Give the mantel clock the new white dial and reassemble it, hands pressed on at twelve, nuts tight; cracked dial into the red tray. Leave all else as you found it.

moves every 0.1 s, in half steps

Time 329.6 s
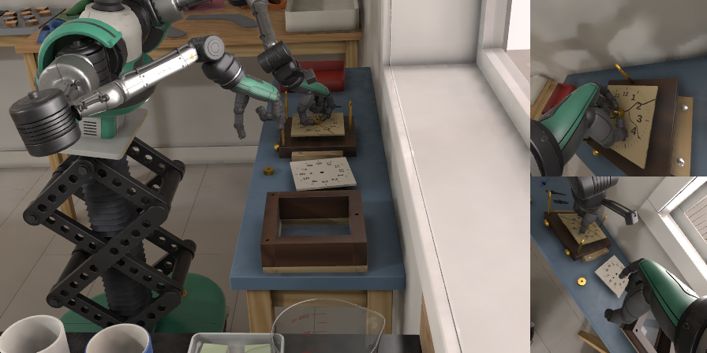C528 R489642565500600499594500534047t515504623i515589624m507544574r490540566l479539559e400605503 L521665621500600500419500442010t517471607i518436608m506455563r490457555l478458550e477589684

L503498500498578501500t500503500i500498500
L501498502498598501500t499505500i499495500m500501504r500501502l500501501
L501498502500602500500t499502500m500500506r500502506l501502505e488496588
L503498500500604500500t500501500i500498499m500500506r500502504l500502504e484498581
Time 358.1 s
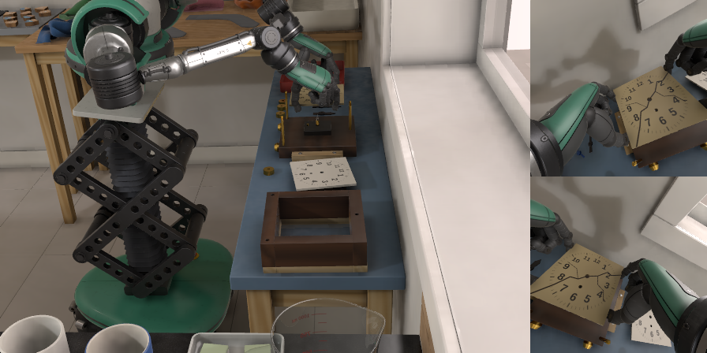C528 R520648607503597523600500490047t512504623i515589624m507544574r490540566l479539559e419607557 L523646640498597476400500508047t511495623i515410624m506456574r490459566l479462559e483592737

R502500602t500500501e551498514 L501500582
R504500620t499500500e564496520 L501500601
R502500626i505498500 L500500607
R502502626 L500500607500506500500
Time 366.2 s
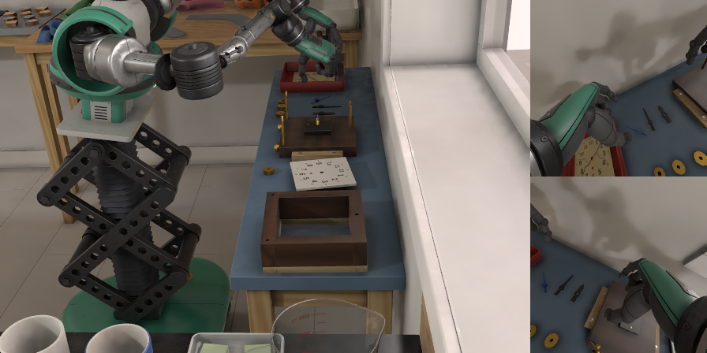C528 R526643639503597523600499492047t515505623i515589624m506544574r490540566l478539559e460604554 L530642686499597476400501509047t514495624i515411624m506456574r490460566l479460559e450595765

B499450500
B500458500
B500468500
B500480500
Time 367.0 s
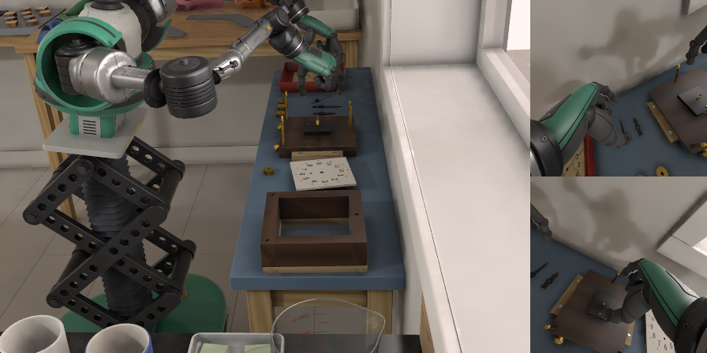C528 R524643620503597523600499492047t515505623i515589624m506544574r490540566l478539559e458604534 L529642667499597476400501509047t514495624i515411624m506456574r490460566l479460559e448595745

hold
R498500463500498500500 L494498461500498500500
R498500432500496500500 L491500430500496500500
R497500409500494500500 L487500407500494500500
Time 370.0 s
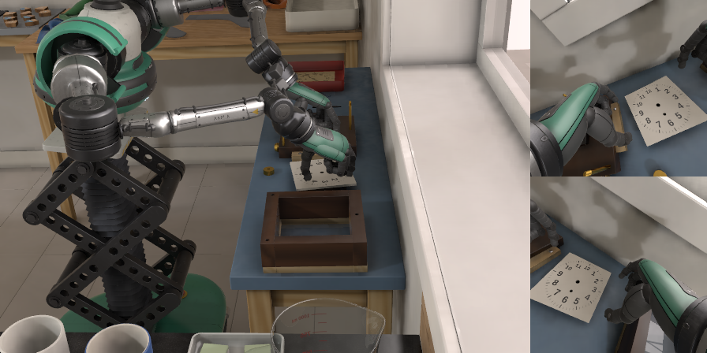C528 R522661546498597523600500508047t515505623i515589624m506544574r490540566l478539559e418610505 L518659588502597475400500493047t514495624i515411624m506456574r490460566l479460559e479596682

R499540511 L500540494e501514486
R497544513 L499546493e501520486
R499536508 L499538493e501522489
R500528506 L499528496e501516492
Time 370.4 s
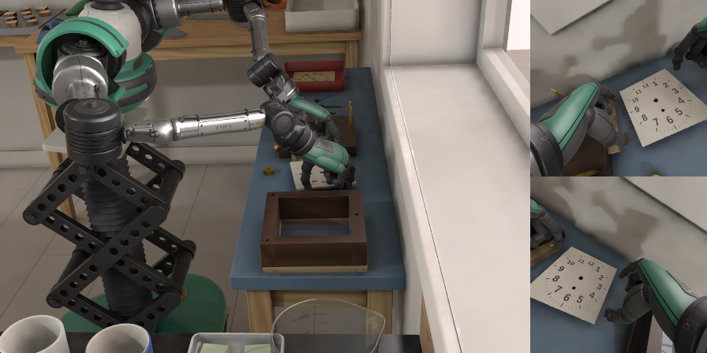C528 R522669548498597523600500508047t515505623i515589624m506544574r490540566l478539559e419611506 L518668586502597475400500494047t514495624i515411624m506456574r490460566l479460559e479599679

R497526505 L499524498
R498514504 L499516498
hold
R500500500
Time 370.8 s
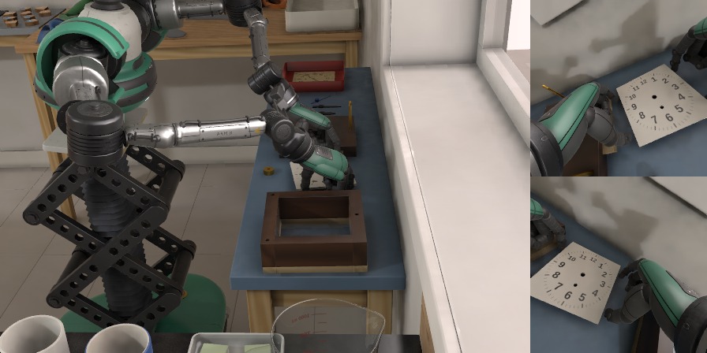C528 R521672548498597523600500508047t515505623i515589624m506544574r490540566l478539559e419612506 L518671586502597475400500493047t514495624i515411624m506456574r490460566l479460559e479601678

hold
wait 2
R500498506 L500498494
R499498511 L501498489
R499498514 L500500487
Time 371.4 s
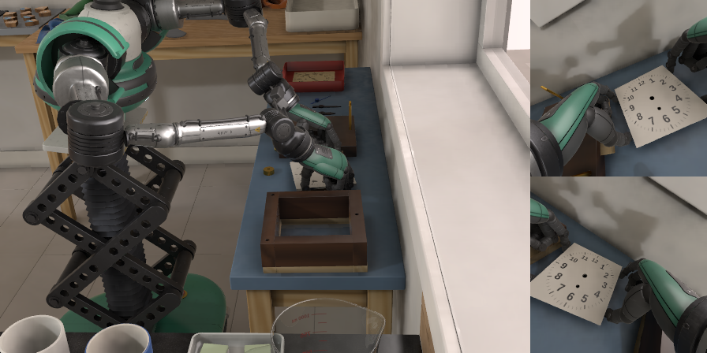C528 R521672550498597523600500508047t515504623i515589624m506544574r490540566l478539559e419612506 L518671584502597475400500494047t514495624i515411624m506456574r490460566l479460559e479601677

R497500513 L501500489
R499500511t499500500 L501498489t501500500
R499500511 L499498490t501500500
L498500491
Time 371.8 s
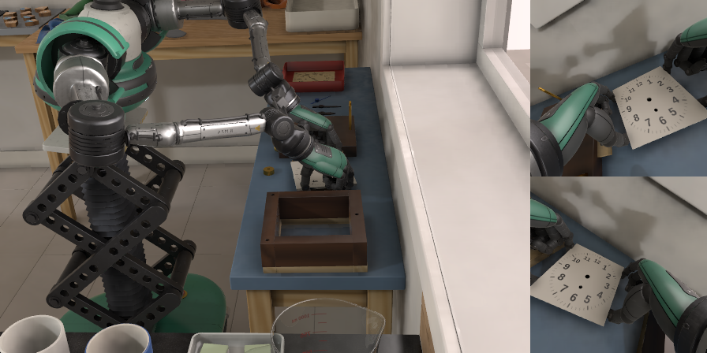C528 R521672551498597523600500507047t512505623i513590624m506544574r490540566l478539559e420613506 L519671583502597476400500493047t511495623i513411624m506456574r490460566l479460559e479602675

R498500510 Lt503500500i503500501
Rt503499500
Ri503499500
R499498508t504499500i504499500 L498496494t505501500i504501501
R499484508t504499500 L498484494
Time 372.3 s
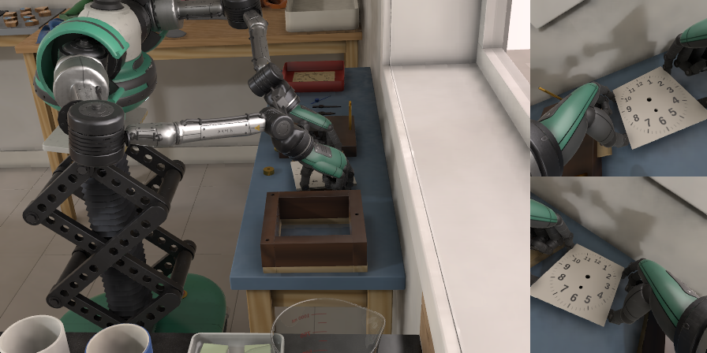C528 R521672551498597523600501507047t512504623i513590623m506544574r490540566l478539559e420613506 L519671583502597476400500493047t511496623i514411624m506456574r490460566l479460559e479602675

R499468508t505499500i505499501 L498466494i504501500
R498444510t505499500e497482497 L498444494e497470503
R495428512502500499500t506499500e495478497 L496426495500504500500t505500499i504500500e496460508
R486418524502506499500t504499500i504498501 L497416505500512500500e498460525
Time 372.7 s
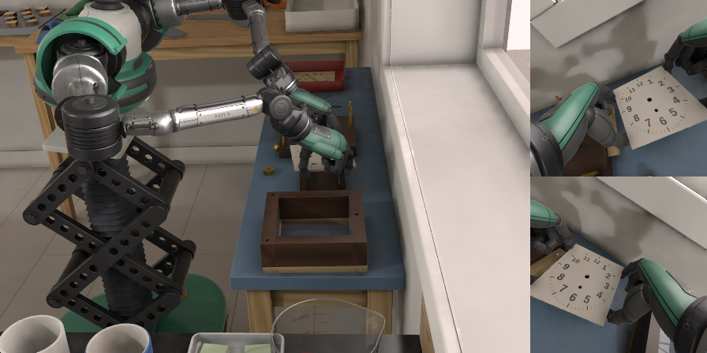C528 R521660551499597523600500505048t513504623i514589624m506544574r490540566l478539559e419609506 L519659584502597476400500494047t512496622i514411624m506456574r490460566l479460559e478597677

R478418539501514502500 L497416521500520500500t505500500e499464545
R477426563500518500500 L499426545498524501500t505500500e497464571
R481444586500516500500t503500501 L501442567498522501500t503500501i504500501
R492470606500510500500 L504468586498514501500
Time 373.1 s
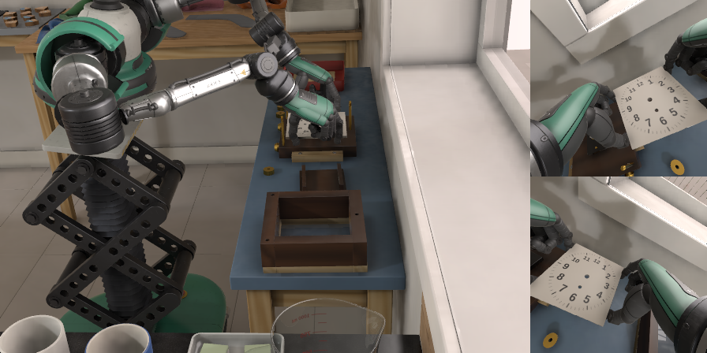C528 R517647563502597523600500492048t513504623i514589624m506544574r490540566l478539559e419607506 L519646596499597476400501507047t512495623i515411624m506456574r490460566l479460559e478590691

R502490618t502501501i504499501 L506488597t504500501
R508500621t503501500 L506500604e477500600
R509500623503496500500t502501500 L506502604e469496597
R506500623i505498500 L506500604500504500500t504500500i504501500
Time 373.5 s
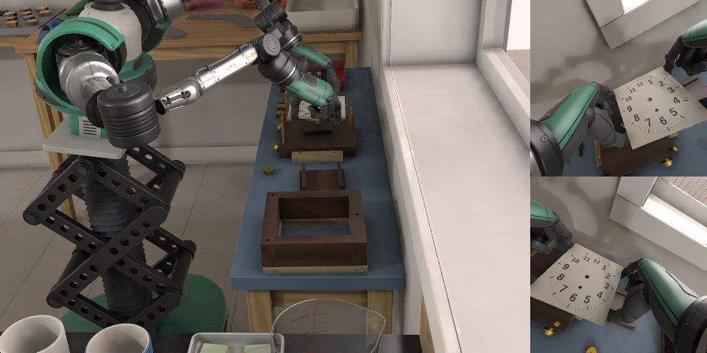C528 R519647586502597523600500490047t512505623i515590625m506544574r490540566l478539559e434607512 L522646619499597476400501508047t512495623i515410624m506456574r490460566l479460559e473589712

R506502620t501500500e579498554 L504502601t503500500
R505516603t501500500e566500551 L504514586
R503530581 L502528561t502500500
R500546550t501500500 L499546530t501500500
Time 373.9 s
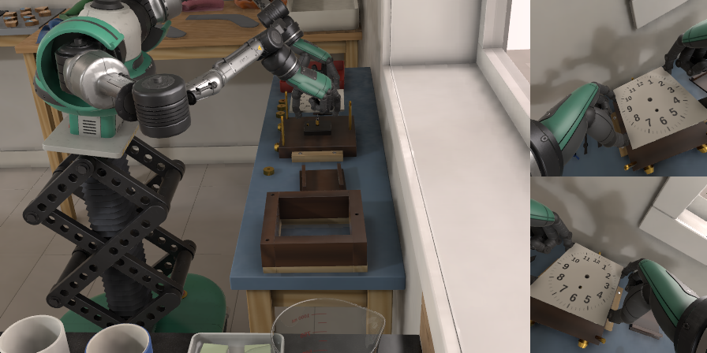C528 R520651603503597523600500490047t512505623i515590624m506544574r490540566l478539559e447608521 L523650637499597476400501508047t512495623i515411624m506456574r490460566l479460559e465592728

R499550524i504497500 L497550505
R499534511 L496534493t501500500
hold
hold
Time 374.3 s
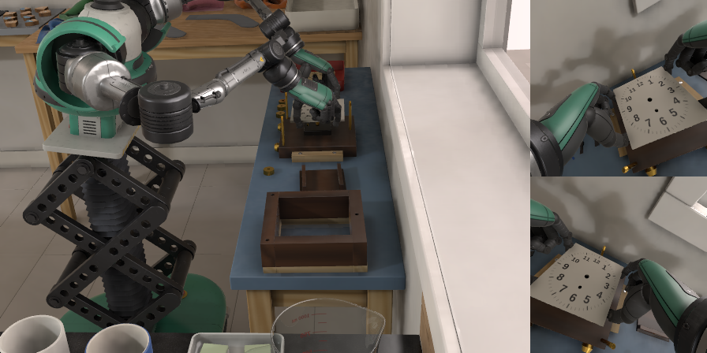C528 R521657604503597523599500490047t512505623i515589623m506544574r490540566l478539559e448611523 L523656637499597476400501508047t511495623i515411624m506456574r490460566l479460559e465596729

Ri504498501
Lt502500501
Rt501499500
R496500508 L494502490
R496506508500494500500 L493508488498502501500
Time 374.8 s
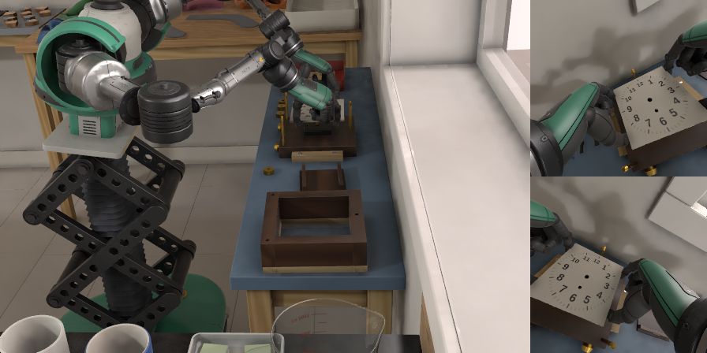C528 R520657604503597523600499490047t512504623i515589624m506544574r490540566l478539559e448611523 L523656637499597476400500507047t511496624i515411624m506456574r490460566l479460559e465596729

R496514508500492503500 L491514489
R498518507 L494518490498502501500
R498518510t501500501 L495520491
R498516510i504498501 L497516490
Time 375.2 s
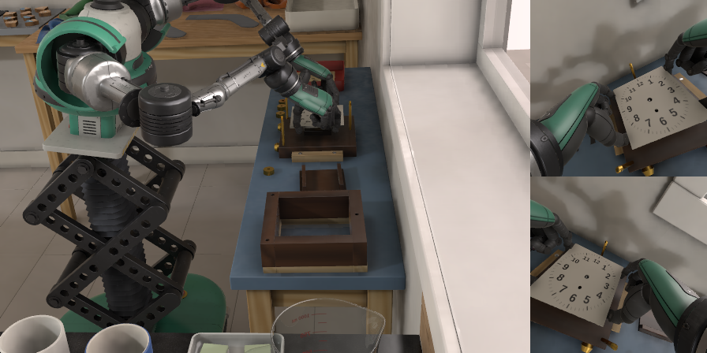C528 R520661604501597522600501491047t512504624i515589624m506544574r490540566l478539559e448612523 L523660637498597476400499506047t511496624i515411624m506456574r490460566l479460559e465598728

R498514510 L495512491
R498512510 L495510491
R498508510502496499500 L495508491
hold
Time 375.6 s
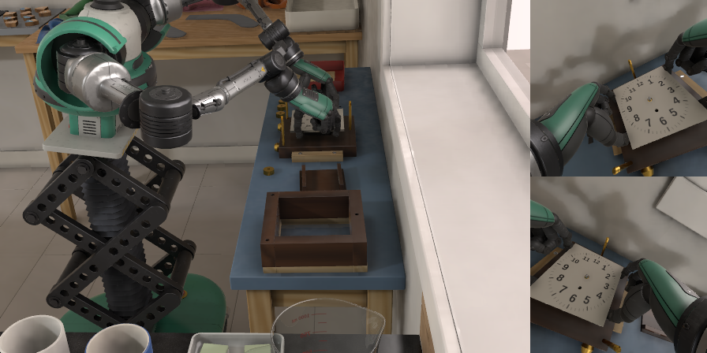C528 R520663604502597523600500491047t512504624i515589624m506544574r490540566l478539559e448614523 L523663637498597476400500506047t511496624i515411624m506456574r490460566l479460559e466599728

Rt501501500
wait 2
R495504509 L498504491
R495510509501498502500 L498508491498506501500t502499500i504501501e503496495
R498512510 L498510491
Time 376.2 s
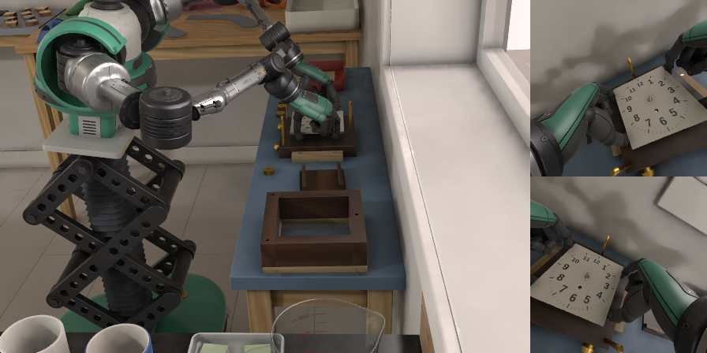C528 R520665604501597523600501490047t512505624i515590624m506544574r490540566l478539559e447614523 L523664637497597476400499507047t511495624i515411624m506456574r490460566l479460559e466599728

R498510510t501500499 L498508491
L495506491
R498500510
Rt501500500 Lt502500500
hold
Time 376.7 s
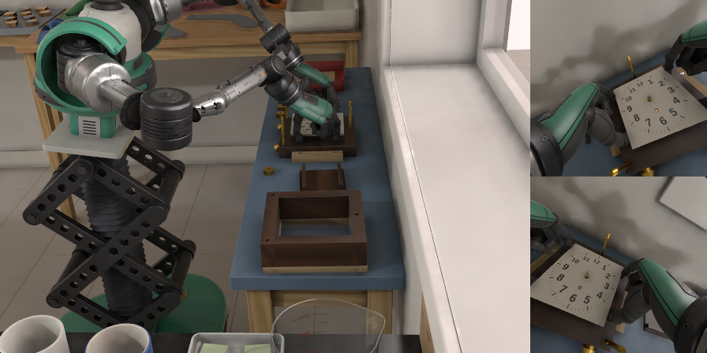C528 R520666604501597523600501490047t512505623i515589624m506544574r490540566l478539559e448615523 L523665637497597476400499507046t511495623i515410624m506456574r490460566l479460559e466599728

Rt501498502i504499502 Lt501503501i504499502
R497498505t502497502i504500502 L496500495t502503502
R496498501 L497500500t503503502i504498502
R497500497t503498501 L498500501
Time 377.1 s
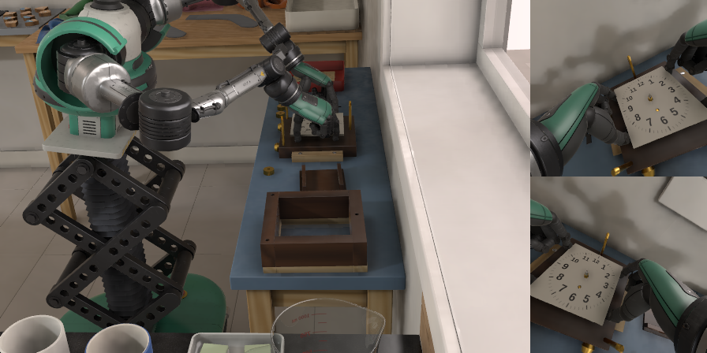C528 R520666603501597523600501491050t513502625i516591626m506544574r490540566l478539559e447615522 L523665637497597475400499508050t513498625i516409626m506456574r490460566l479460559e466599728

R499500496i502498501e496492495 L498500504t502498500i500503500r500500499
R499500493t502511500i500488500m500500498r500500498l501500499 L498500507t502491500i499509500m500500497r500500497l500500498
R498498491t502526499i500474498m500500497r500500497l501500497 L498500510t501486499i499515499
R498494491t502539494i501462492m500500497 L499496508m500500497r500500497l501500497
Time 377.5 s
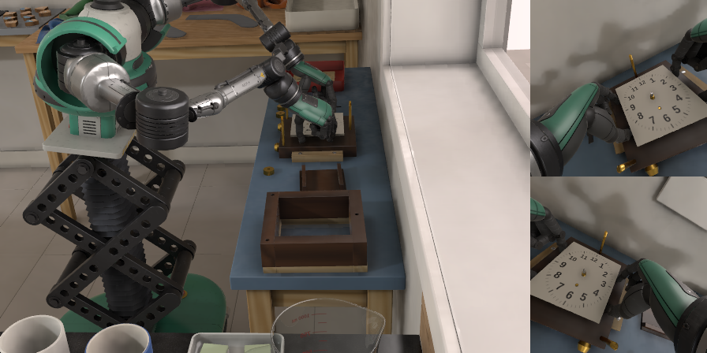C528 R520666602501597523600501492024t516518625i517572625m506544572r491540564l479539557e446614521 L523665639497597475400499509034t515488625i516420626m506456572r490460564l478460558e465599730

R499488496t500490499i498514499m500500502r500500502l500500501 L500490506i500506499m500500497r500500497
R500480497t499477500r500500502l500500502 L501480502t500512500i499487500m500500503r500500502l500500502
R499472498i498529502 L500472500r500499503l500500502
R499462496l500500501 L500462503
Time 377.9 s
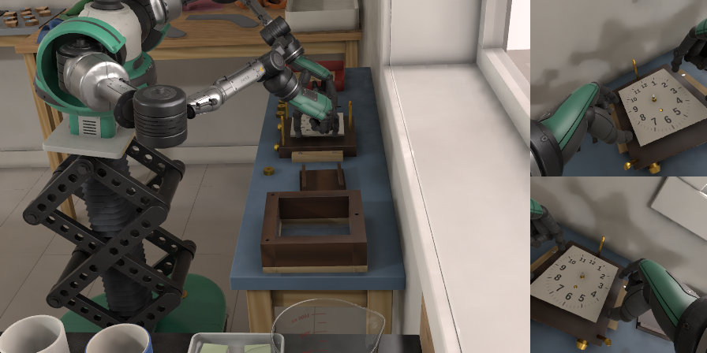C528 R519661601501597523600501492048t515504625i515591625m506544574r491540565l479539559e445612521 L523660639497597475400499509047t515495625i515410626m506456574r490460565l479460558e464598731

R498454494 L500454506m500500501r500500502l500500501
R499450493 L499450508
R499452493 L499452508e491476505
R498468494 L500468506
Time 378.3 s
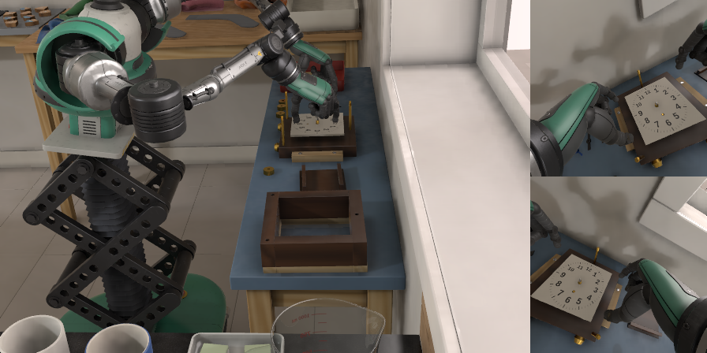C528 R519651600501597523600501492051t515502624i515591625m506544574r491540565l479539559e445609520 L523650641497597475400499509050t515498625i515409626m506456574r490460566l478461559e462594732

L501488502
hold
hold
R479494475496490498500t500502499i500497497 L498482501522502498500i500501499
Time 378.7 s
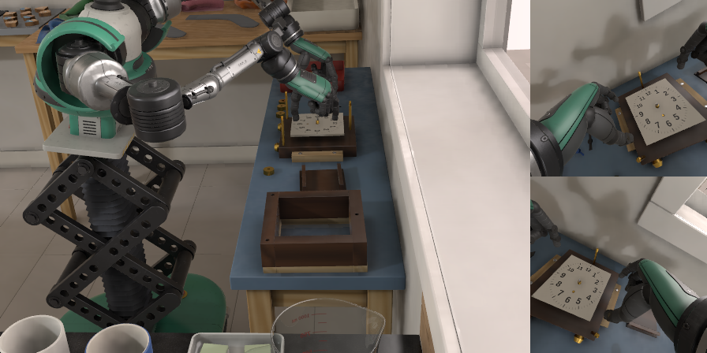C528 R519651599501597523600501493050t515502624i515591625m506544574r491540565l479539559e445609519 L523650641497597477400499509050t515498625i515409626m506456574r490460566l478461559e462593732

R457486452489482496500t500506494i500491489e447484461 L494468508539506494500t500496497i500507491
R442480434486476496500t501512486i501488483 L480468532538518492500t501492490i501511483
R435478429486474499500t501511484i501490486 L467482564525532495500t500489484i501510484
R432480429486472499500t501510488i502491493 L460502586512540498500t500491485i501509491
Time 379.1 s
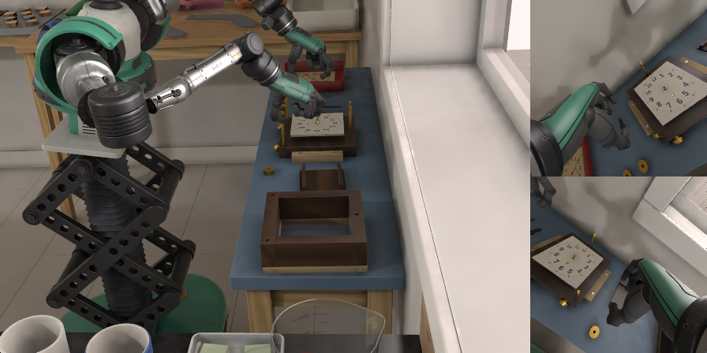C528 R507647584500599513599499510030t516515610i516577608m506544574r491540565l479539559e431606510 L518645651500600500403500525033t516487613i516422609m506456574r490460566l478461559e459588733

R435480432485472497500t500504494i500497498 L461516590503542500500t501489490i500504497
R437480430485472497500t500503498i501496500 L463534583500540500500t501496496i501503499
R438480429483474499500t500502500i500499500 L465546576500538500500t500497499i500503500
R446482438486478499500t500506499i501494498m500500499l500500499 L465552574500538500500t500501500i500501500
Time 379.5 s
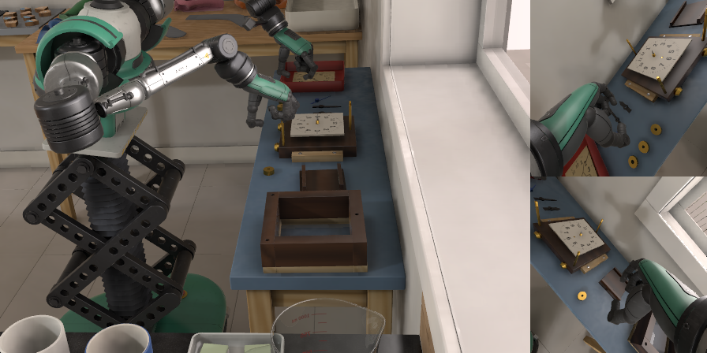C528 R494643570500600502596499529024t516520607i517572608m506544574r491540565l479539559e410604504 L511653669501600500414501551024t516481606i517427608m506456574r490460566l478461559e442597749

R457486452490482501500t500501500i500499500m499500500l500500501 L468552574500536500500t500497499i500503499m500500499r500500499l500500499
R477492475t500502499i500497499l501500500 L468554574501536502500t500497500i500501500m500501500l500501500
R492498491t501508498i501491497m500500498r499501498l500500498 L469554573501536502500t500498500i500503500m500500499
Rt501500500i500500501m501500500r499500501l501500500 L473546562500530500500i500500501m500500501
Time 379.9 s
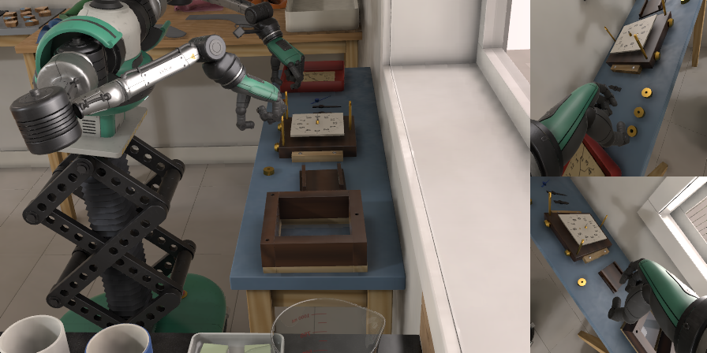C528 R489642565500600499594500535014t517526605i518565605m506544573r490540564l479539558e401604503 L504664684501600500430501571020t516478606i517429607m506457574r490460566l478461559e426604757

R500500500500500500500t500499501i499504502r500500501l500500501 L480534548500522500500t500499500i500501500m500499500l501500500
Ri499506502m500500502 L488518526500514500500i500499500m500500501r500500501
hold
Lt501500500
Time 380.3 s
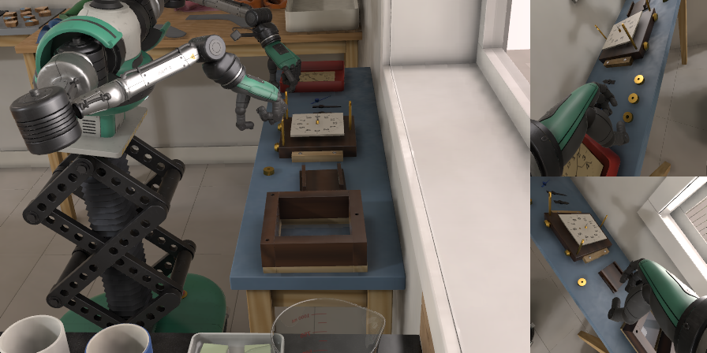C528 R489642565500600499594500535020t516523606i517571608m506544574r490540566l479539560e401604503 L502667689501600500436501577020t516477606i517429608m506456575r490460566l479461559e421606758

hold
L500502500
L500520500
R500500500 L500538503
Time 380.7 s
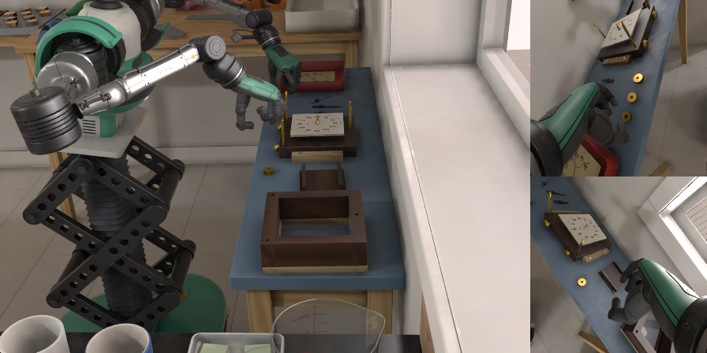C528 R489642565500600499594500535020t516523606i517571608m506544574r490540566l479539560e401604503 L502670689501600500436501577020t517477606i517428608m506456575r490460566l479461559e421606758

L500540503
L500532500
L500524500
L498520501
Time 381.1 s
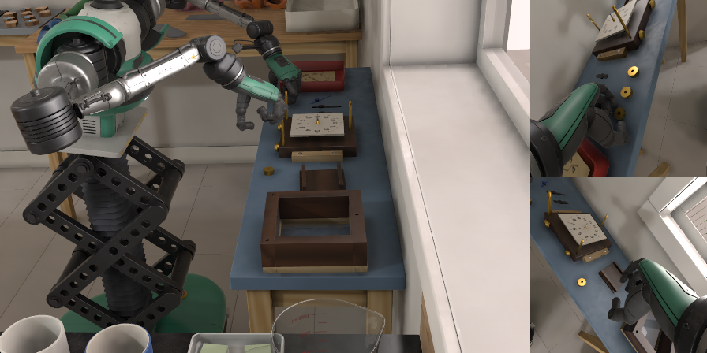C528 R489642565500600499594500535020t516523606i517571608m506544574r490540566l479539560e401604503 L502677689501600500436501577020t517477606i517428608m506456575r490460566l479461559e423607757

L500512500
hold
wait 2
Lt500495500i500504501
hold
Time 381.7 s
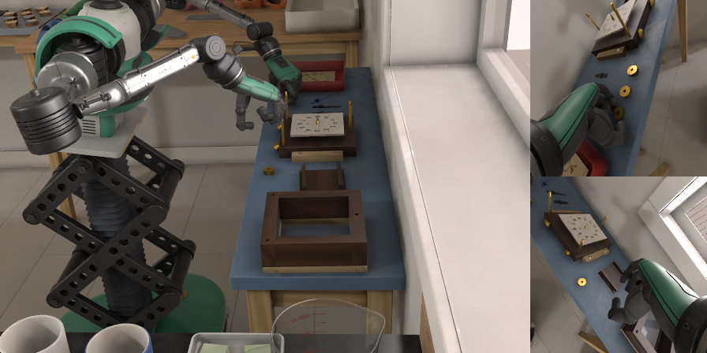C528 R489642565500600499594500535020t516523606i517571608m506544574r490540566l479539560e401604503 L502677689501600500436501577019t517477606i517429607m506456575r490460566l479461559e423607757

Li500504501
L498504501501500502500i500504501
Li500504501
Lt500498501i500504501
